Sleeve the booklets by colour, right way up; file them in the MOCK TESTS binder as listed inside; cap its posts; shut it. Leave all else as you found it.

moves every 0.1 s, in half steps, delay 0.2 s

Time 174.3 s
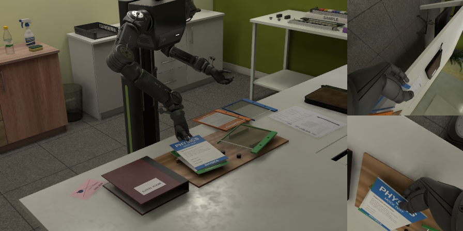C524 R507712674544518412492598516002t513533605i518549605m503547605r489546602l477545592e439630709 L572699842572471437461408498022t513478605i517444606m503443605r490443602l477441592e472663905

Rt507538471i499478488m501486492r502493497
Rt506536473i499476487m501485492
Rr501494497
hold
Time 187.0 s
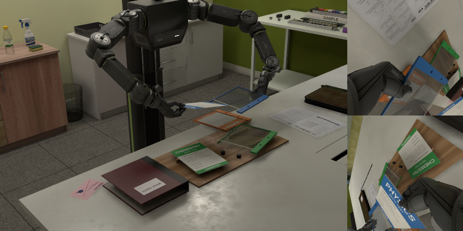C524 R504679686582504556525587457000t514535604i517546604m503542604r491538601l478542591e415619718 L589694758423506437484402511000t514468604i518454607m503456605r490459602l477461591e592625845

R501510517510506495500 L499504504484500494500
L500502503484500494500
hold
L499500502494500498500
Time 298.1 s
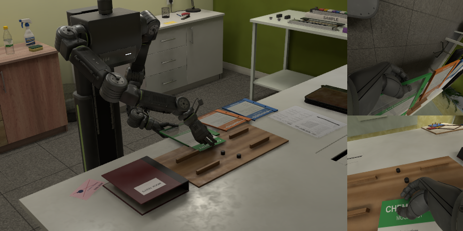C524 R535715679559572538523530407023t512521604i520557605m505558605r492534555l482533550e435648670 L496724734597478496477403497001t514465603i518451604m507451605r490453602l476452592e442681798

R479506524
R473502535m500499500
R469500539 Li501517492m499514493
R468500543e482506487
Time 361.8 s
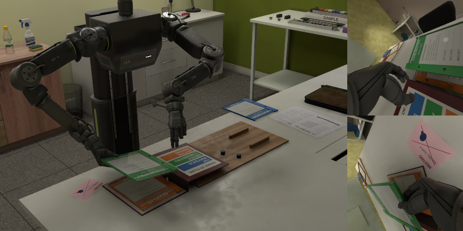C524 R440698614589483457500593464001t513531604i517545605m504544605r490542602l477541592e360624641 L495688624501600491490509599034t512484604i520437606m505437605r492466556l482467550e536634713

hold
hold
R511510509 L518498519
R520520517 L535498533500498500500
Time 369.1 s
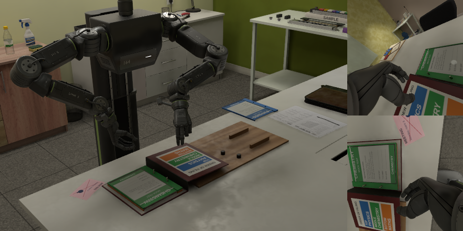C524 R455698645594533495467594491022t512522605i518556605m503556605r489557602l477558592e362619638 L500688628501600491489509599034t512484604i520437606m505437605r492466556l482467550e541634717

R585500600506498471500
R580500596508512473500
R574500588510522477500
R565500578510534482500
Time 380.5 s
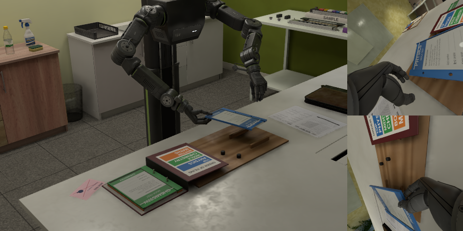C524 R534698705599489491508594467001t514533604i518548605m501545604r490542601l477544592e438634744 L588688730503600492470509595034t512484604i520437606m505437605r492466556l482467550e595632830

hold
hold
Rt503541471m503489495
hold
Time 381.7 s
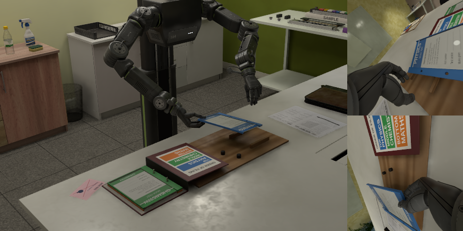C524 R524698693599489489507594467001t514533604i518547605m506547605r490543602l477544592e430634736 L579688717502600491472509596034t512484604i520437606m505437605r492466556l482467550e589632818

B518445485
Rm501487493 B519442484
B520439483
B520437483
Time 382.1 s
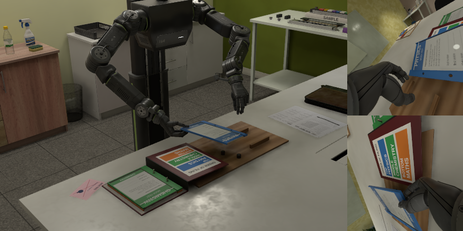C524 R504698671598489485505594467001t513533604i518548605m503546604r490543601l477544592e413634719 L560688693502600491477509597034t512484604i520437606m505437605r492466556l482467550e575632795

Ri498477487m499485491r500496498 B520437483
B520439484
B520441484
B519444485
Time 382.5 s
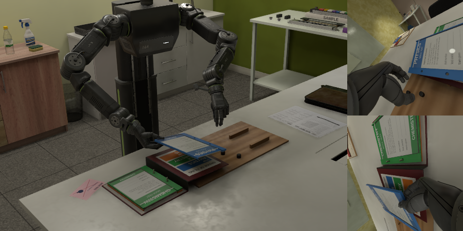C524 R478698646597489480504594467001t513533604i518548605m504547605r490544601l477544592e390634698 L535688665502600491482509598034t512484604i520437606m505437605r492466556l482467550e556632766

Ri498476487m501487493 B517448486
B515454487
B513460489
Rm500485491 B511466491
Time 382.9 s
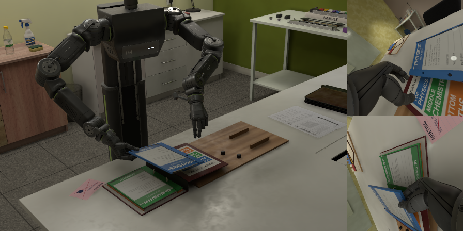C524 R453698623596489475502594467001t513533604i518547605m505547605r489544601l477544592e365634678 L511688639501600491486509599034t512484604i520437606m505437605r492466556l482467550e535632736

Ri497477488 B509473493
B507482495
Rm502487493 B504491497
hold
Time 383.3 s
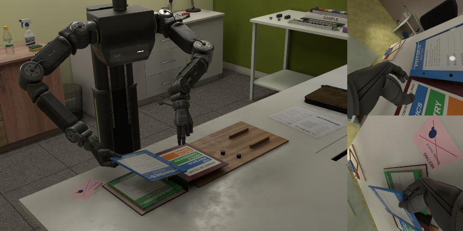C524 R442698614596489473502594467001t513533604i518548605m502546604r489544601l477544592e355634671 L500688628501600491489509599034t512484604i520437606m505437605r492466556l482467550e527632726

Rt503541472i498476487
Rm498484490
hold
hold
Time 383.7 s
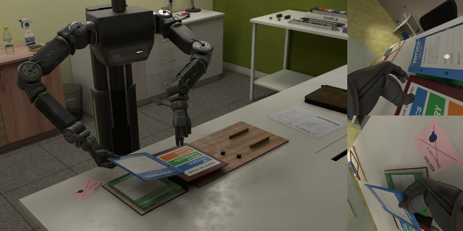C524 R441698613596489473501594466002t513533604i518547605m507547605r489544602l477544592e353634669 L500688627501600491489509599034t512484604i520437606m505437605r492466556l482467550e525632723

Rt504541471m500485492
hold
hold
Rm502487493
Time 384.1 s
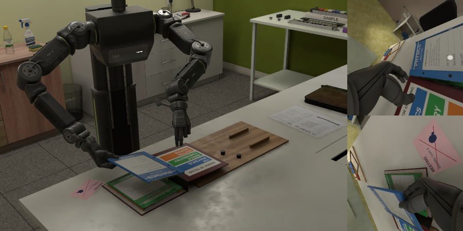C524 R441698612596489472501594467001t512533604i518547605m503546604r489544601l477544592e354634669 L499688627501600491489509599034t512484604i520437606m505437605r492466556l482467550e525632723

hold
hold
R500516506 L500498506
R499530510 L501498508
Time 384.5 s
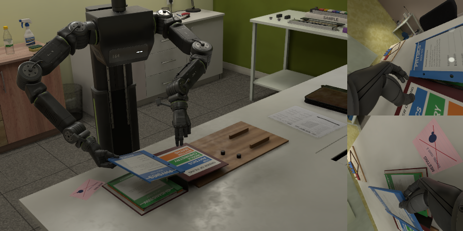C524 R441698613596489473501594467001t512533604i517548605m501546604r489544601l477544592e354634669 L499688627501600491489509599034t512484604i520437606m505437605r492466556l482467550e525632723

R499528510 L501498508
R499514507
hold
hold
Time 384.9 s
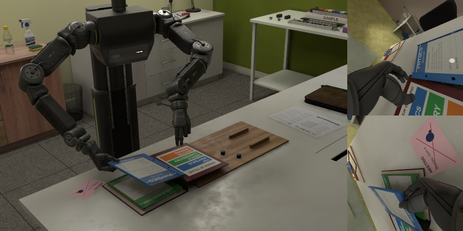C524 R441703613596489473501594466001t512533604i517548605m501546604r489544601l477544592e355636669 L499688627501600491489509599034t512484604i520437606m505437605r492466556l482467550e525632723

hold
R499504502496510499500
R493512502493520496500
R492520503494520498500
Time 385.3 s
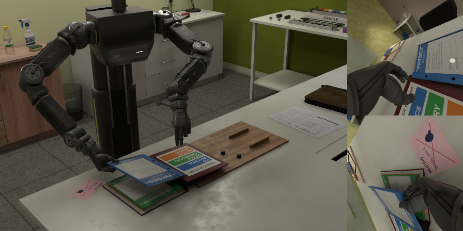C524 R440703613595489471501594466001t512533604i517548605m501546604r489544601l477544592e355637670 L499688628501600491489509599034t512484604i520437606m505437605r492466556l482467550e525632724

R493520505496514499500
R499518504
R500516503
R502516504
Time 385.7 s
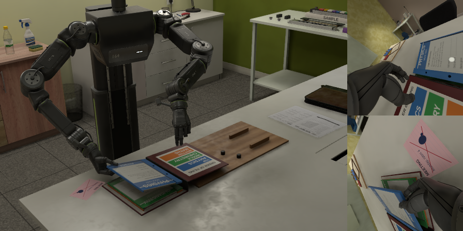C524 R439707613592488463498593464001t512533604i517548605m501546604r489544601l477544592e354643673 L499688628501600491489509599034t512484604i520437606m505437605r492466556l482467550e525632724

R502514504
R502510504
hold
hold
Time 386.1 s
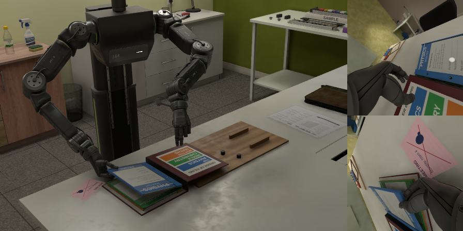C524 R439710613592487463498593463001t512533604i517548605m501546604r489543601l477544592e356645674 L499688628501600491489509599034t512484604i520437606m505437605r492466556l482467550e525632723

hold
Rt504541472i498476486r501497499
hold
Re498516511
Re494522519
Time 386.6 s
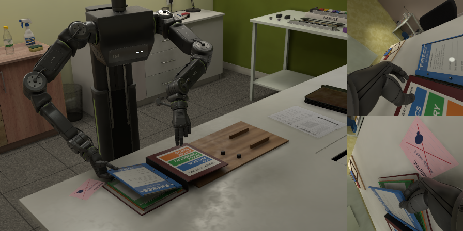C524 R439711613592488463498593463001t512533604i518547605m501546604r490544601l477544592e356646673 L499688628501600491489509599034t512484604i520437606m505437605r492466556l482467550e525632723

R499496504498500499500e493528523
R503494505500498500500e495528524
R503496505506496508500e493542539
R499498502514496520500
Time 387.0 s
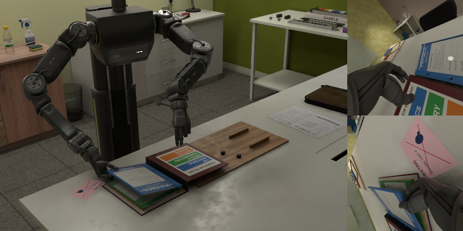C524 R439710613592488463498593463001t512533604i518547605m501546604r490544601l477544592e355648676 L499688628501600491489509599034t512484604i520437606m505437605r492466556l482467550e525632724

R494498500522496530500e497522519
R493498499525498535500
R497498497527498536500t503541472m503486492
R498500499525498535500 L500498503
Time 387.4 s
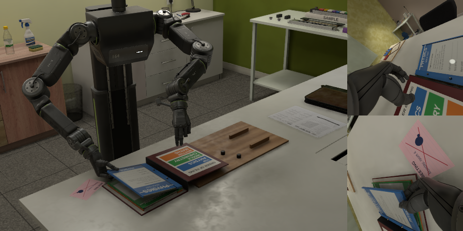C524 R439711613594503465487595473001t512533604i518547605m501546604r490544602l477544592e354654682 L499688628501600491489509599034t512484604i520437606m505437605r492466556l482467550e525632723

R500500500524500534500
R500498500524502534500t503539473r501493497
R500498500524502534500
R502498501525504535500
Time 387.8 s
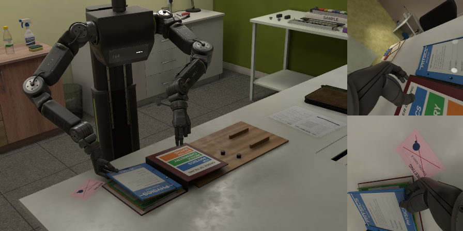C524 R439713612591528468467594488001t512535604i519548605m505547605r489546603l477544592e356652678 L499688628501600491489509599034t512484604i520437606m505437605r492466556l482467550e525632723

R502498501525506535500t502537474i497474485
R502498501525506535500t502531482i497478489m499486492r501493497
R502498501517506526500t499513495i499491497m499494497r500497499
Rt500499500i500499500m499500500r500500499
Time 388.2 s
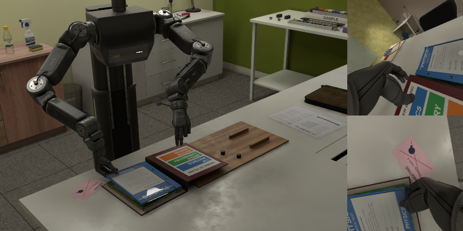C524 R439713612582550472449586502001t512536603i519550606m506548606r489547603l477544592e361650674 L499688628501600491489509599034t512484604i520437606m505437605r492466556l482467550e525632723

Ri499500500m499501499r500501500l500502500
R500500503502500504500t500499500i500500499m500501499r500502500l500503500
Rt500499499i500501499m501501499r500503500l500503500
Rt500495499i500503499m500504499r500506500l500506500
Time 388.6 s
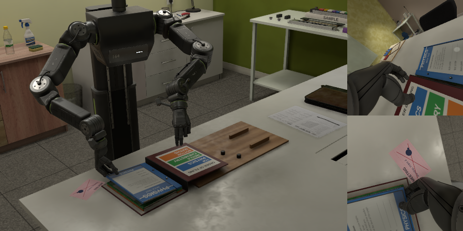C524 R438714612577558474442581509006t512532604i519553606m505550607r489548603l477545592e365650671 L499688628501600491489509599034t512484604i520437606m505437605r492466556l482467550e525632723

Rt500491500i499505499m499506499r501507500l500510500
Rt500491501i499505500m498504500l499509500
Rt500495501i499503500m498502500r500502499l500506500
Rt500499501i499501500m499500500
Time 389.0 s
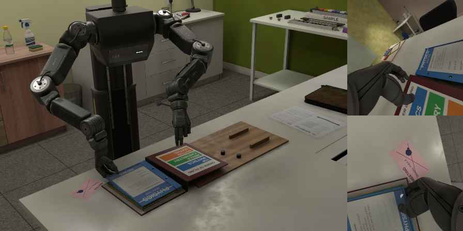C524 R438714612577559474441580509017t512526604i518557605m505555606r490554603l477553592e366650671 L499688628501600491489509599034t512484604i520437606m505437605r492466556l482467550e525632723

R496498505507506501500
R491498508517512502500i499499500m500499499
R485502508517512502500i500498500
R481504510m500498499
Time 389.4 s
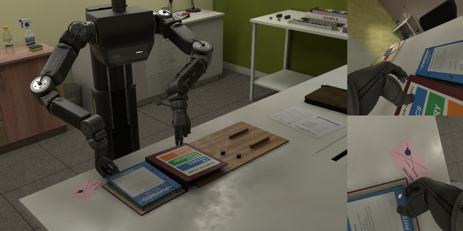C524 R438714612576560474441580512022t512524605i517560605m504557606r489555602l477557592e366650671 L499688628501600491489509599034t512484604i520437606m505437605r492466556l482467550e525632723

R478504510
R475504510i501499500
R482502508
Ri500498500
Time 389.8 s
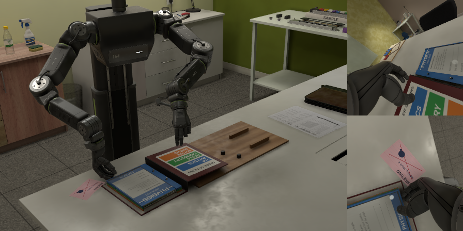C524 R435715614575562475442579520020t512524605i517558605m504555605r489555602l477557592e365649671 L499688628501600491489509599034t512484604i520437606m505437605r492466556l482467550e525632723

Ri500497500
hold
hold
hold
hold
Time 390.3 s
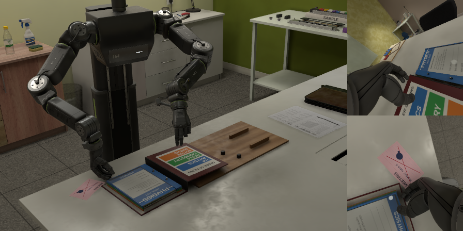C524 R433715614575562475442579519018t512524605i518554605m504555605r489555602l477557592e363649672 L499688628501600491489509599034t512484604i520437606m505437605r492466556l482467550e525632723

R499498502
R497500500
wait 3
R488464508495500485500 L533504529502494501500
R474432512491500471500 L566508552502488501500
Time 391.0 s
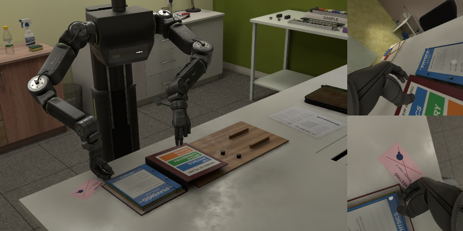C524 R432716614575562475442579519018t512524605i518554605m504555605r489555602l477557592e363649672 L499688628501600491489509599034t512484604i520437606m505437605r492466556l482467550e525632723

R464408517487500460500 L589512572504482501500
R464406517487500460500 L595512577504482501500e565500565
R474432512491500471500 L596514576504480501500e560498565
R486466507495500485500 L595516574504480501500e554498566
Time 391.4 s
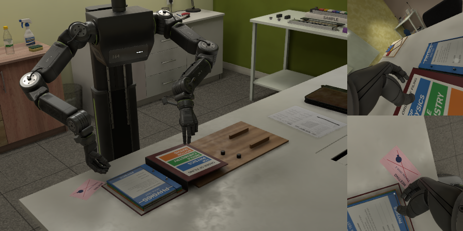C524 R429707615582550472453587516018t512524605i518554605m504555605r489555602l477557592e353645675 L508689634501600492483508598034t512484604i520437606m505437605r492466556l482467550e533633730

L595516574504480501500e550498567
L596516576504482501500
L596514576504482501500
L596514576504482501500
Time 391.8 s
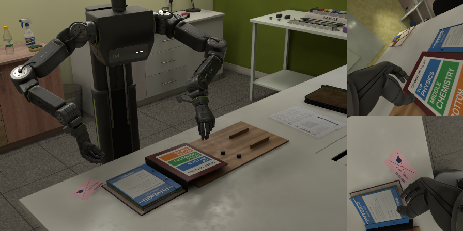C524 R426698616588538470464593512018t512524605i518554605m504555605r489555602l477557592e345640678 L525692647501600495471505596034t512484604i520437606m505437605r492466556l482467550e543633742

L595514574504480501500
L595514574504480501500e528490562
L595514574504480501500e525488559
L590514570504482501500e521488555
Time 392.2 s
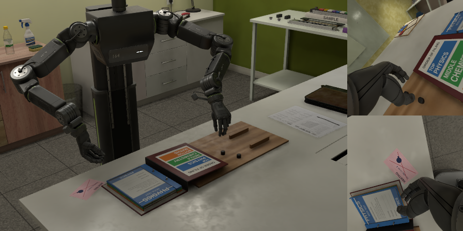C524 R426698616588538470464593512018t512524605i518554605m504555605r489555602l477557592e345640678 L542695661501600497460503592034t512484604i520437606m505437605r492466556l482467550e550633755

L562510551
L530502526502494501500
hold
hold
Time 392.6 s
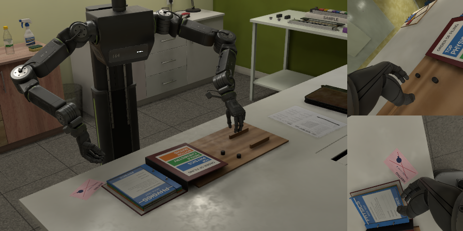C524 R426698616588538470464593512018t512524605i518554605m504555605r489555602l477557592e345640678 L557697672500600499451501587034t512484604i520437606m505437605r492466556l482467550e554631765

hold
hold
hold
B502497502
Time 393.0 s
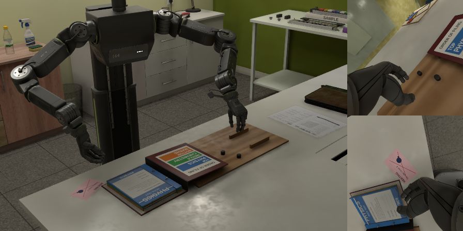C524 R426698616588538470464593512018t512524605i518554605m504555605r489555602l477557592e345640678 L558697673500600500450500587034t512484604i520437606m505437605r492466556l482467550e555630766

B508489508
B517478516
B525467523
B531459528
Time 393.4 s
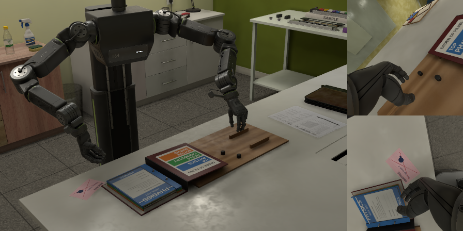C524 R427697614588538471464593511018t512524605i518554605m504555605r489555602l477557592e345640675 L559697673499600499449500586034t512484604i520437606m505437605r492466556l482467550e554630765

R497502495 B535454531
B536453532
B534456531
B530462527
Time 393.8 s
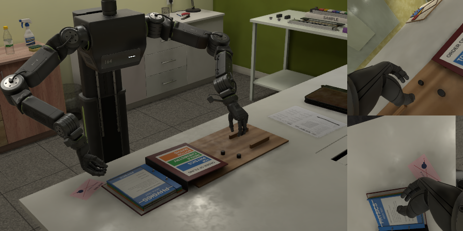C524 R432698591590538479463593509018t512524605i518554605m504555605r489555602l477557592e346640649 L558697662500600500441500581034t512484604i520437606m505437605r492466556l482467550e546631755

B524470521
B515479514
B506491507
hold
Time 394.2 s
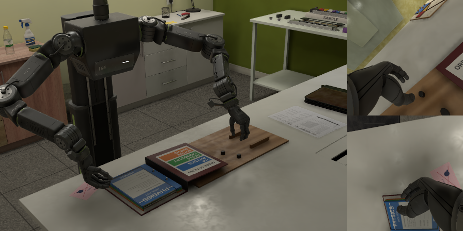C524 R439698573592538486463593506018t512524605i518554605m504555605r489555602l477557592e348640622 L559697653500600500435500576034t512484604i520437606m505437605r492466556l482467550e539630745

L501498508
hold
hold
hold
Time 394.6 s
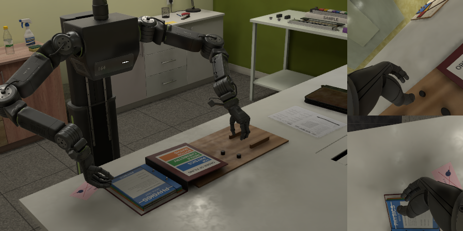C524 R440697574592538487463593505018t512524605i518554605m504555605r489555602l477557592e348640619 L559697654500600499435500576034t512484604i520437606m505437605r492466556l482467550e538630744

hold
hold
hold
hold
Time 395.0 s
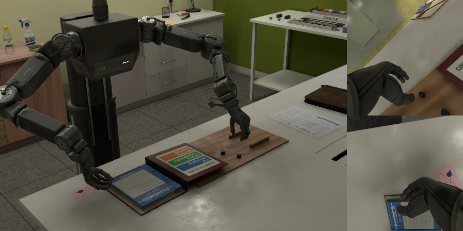C524 R440698573592538487463593505018t512524605i518554605m504555605r489555602l477557592e349640619 L559697653500600500435500576034t512484604i520437606m505437605r492466556l482467550e538631744

hold
hold
L500526503
L503554505
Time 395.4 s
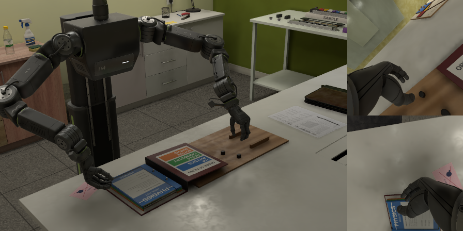C524 R440698573592538487463593505018t512524605i518554605m504555605r489555602l477557592e349640619 L559697653500600500435500576034t512484604i520437606m505437605r492466556l482467550e538631744

L506574505
L505574504
L503566503
L500556503
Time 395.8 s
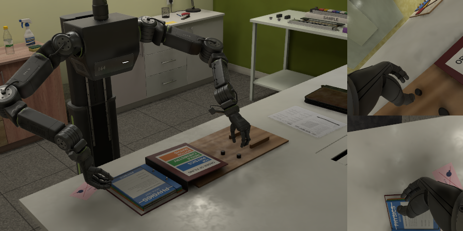C524 R440698573592538487463593505018t512524605i518554605m504555605r489555602l477557592e349640619 L560707654500600500435500576034t512484604i520437606m505437605r492466556l482467550e537634742

L500546503
L500538503
L500524503
hold
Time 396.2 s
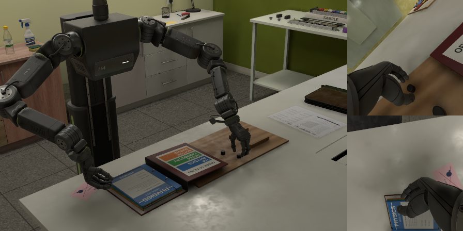C524 R440698573592538487463593505018t512524605i518554605m504555605r489555602l477557592e349640619 L560717654500600500435500576034t512484604i520437606m505437605r492466556l482467550e535640740

hold
Lt500497500i500503500m500502500
Lt500495500i500506500m500505500
Lt500495500i500506500
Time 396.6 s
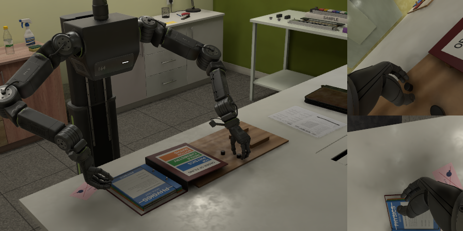C524 R440698573592538487463593505018t512524605i518554605m504555605r489555602l477557592e349640619 L560719654500600500435500576034t512484604i520437606m505437605r492466556l482467550e534641739

Lt500496500i500506500m500505500
Lt500496500i500506500m500505500
Lt500496500i500506500m500505500
Lt500496500i500506500m500505500
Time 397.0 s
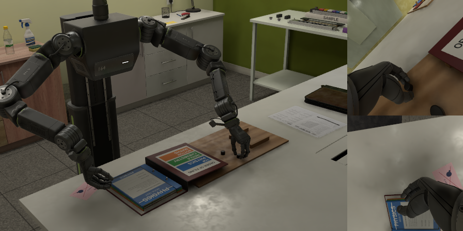C524 R440698573592538487463593505018t512524605i518554605m504555605r489555602l477557592e349640619 L560719654500600500435500576022t512479604i520445606m505443605r492466556l482467550e534641739

Lt500496500i500506499m500505500
Lt500501500m500505500
Li500501499m500505500
Lt501495499i499502500m500500499
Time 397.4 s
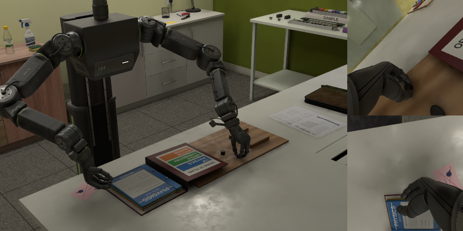C524 R440698573592538487463593505018t512524605i518554605m504555605r489555602l477557592e349640619 L560719654500600500435500576013t512476605i520451606m505449605r492466556l482467550e534641739

Lt501489497i499503499m500500499r500500498l500500499
Lt501488497i499504499m500501499l501500498
Lt501491498i499505498m499503499r500500497
Li499506498m499504498l501500498
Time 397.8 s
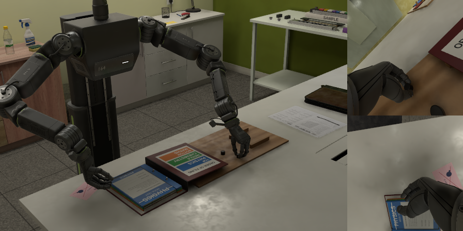C524 R440698573592538487463593505018t512524605i518554605m504555605r489555602l477557592e349640619 L560719654500600500435500576012t512475604i520451606m506449605r492466555l482467549e534641739

Lr500500498l500500498
Lt501491498r500500498l500500498
Lr500500498l500500498
L499494502r500500498
